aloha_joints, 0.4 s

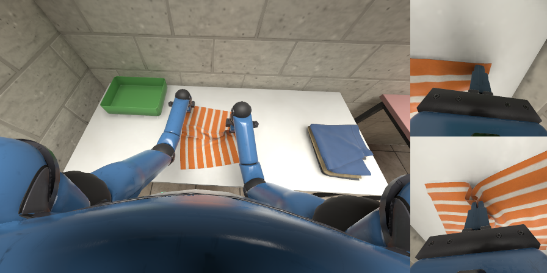R joints -15 12 107 -2 -110 -77, 511 -108 78, 17 0 -99, -99 -1 -17, 3. L joints -6 28 69 -3 -73 -83, 692 163 16, 41 1 -91, 91 1 41, 0. Torso joints 657. Base. Head 5 62. Camera 94 5 764, 47 4 -88, 9 -100 0
[-0.104, 0.491, 1.200, -0.052, -1.270, -1.451, 0.00, -0.264, 0.211, 1.874, -0.043, -1.918, -1.336, 0.03, 0.657, 0.000, 0.000, 0.000, 0.086, 1.082]

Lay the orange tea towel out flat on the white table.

[-0.092, 0.577, 1.041, -0.047, -1.197, -1.460, 0.00, -0.264, 0.215, 1.868, -0.043, -1.917, -1.336, 0.04, 0.657, 0.000, 0.000, 0.000, 0.086, 1.082]
